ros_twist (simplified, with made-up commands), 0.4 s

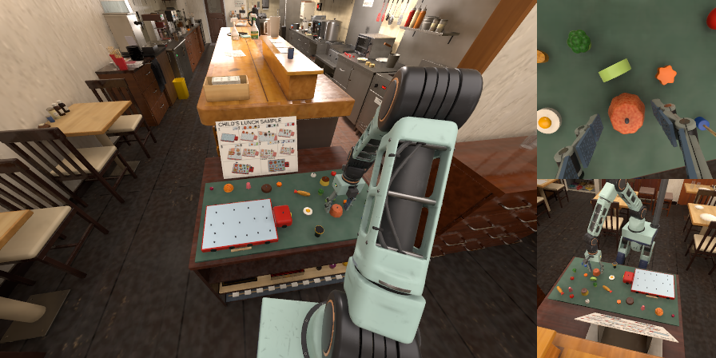R 495 -125 49, -1 0 -100, 22 -97 0, 77. Base. Camera 1 142 707, 70 6 -71, 8 -100 0

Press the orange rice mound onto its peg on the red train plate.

twist: {linear: {x: -0.001, y: -0.001, z: -0.027}, angular: {x: 0.00, y: -0.02, z: 0.02}}
gripper: {position: 0.077}
cmd_vel: {linear: {x: 0.000, y: 0.000}, angular: {z: 0.000}}
